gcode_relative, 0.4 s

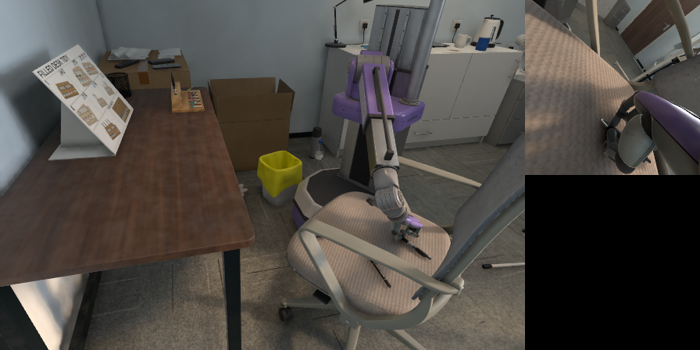R 439 448 468, 5 16 -99, -95 31 0, 0, tips 18 37 104, 20 58 104, 7 32 70, -8 29 65, -17 31 56. Base. Camera 1380 673 1229, -61 -60 -52, -71 70 3

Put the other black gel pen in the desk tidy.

G91 G1 X-5.2 Y-18.2 Z-0.9 A0.2 B-0.1 C-0.1 S0.0
